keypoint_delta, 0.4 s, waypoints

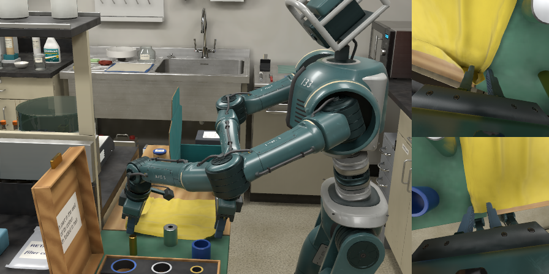R 40 733 1326, -17 97 16, -1 -17 99, 28. L -205 734 1351, -19 94 30, -16 27 -95, 28. Base. Camera 760, 0 33 94, 100 -1 0

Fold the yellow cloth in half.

R505494495502500501502499501 L496493495496498501498498501 B500500500
